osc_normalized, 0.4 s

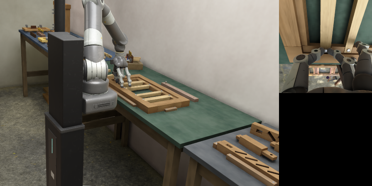R 424 339 955, 0 -4 -100, -3 -100 4, 6, tips 0 -15 175, 30 100 174, 0 15 178, -30 100 173. Base. Camera -623 -1294 1584, 57 75 -34, 81 -58 9

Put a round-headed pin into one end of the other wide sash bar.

[0.001, 0.001, 0.020, 0.000, 0.000, 0.000, 1.00, 0.000, -0.094, 0.035, 0.000, 0.019, -0.009, 0.000, 0.148, 0.061, 0.000, 0.019, -0.008, 0.000, 0.000, 0.000]
